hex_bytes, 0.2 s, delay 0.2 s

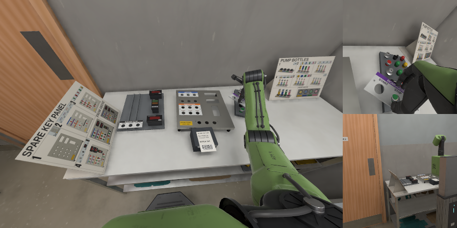R 441 484 531, 0 100 0, 81 0 59, 38, tips 15 21 124, 24 73 125, 6 75 126, -10 42 56. Base. Camera 620, 0 76 65, 100 0 0

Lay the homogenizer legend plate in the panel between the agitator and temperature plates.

A0E6C783380F804638C31800800800800800800800800800800800800800800800
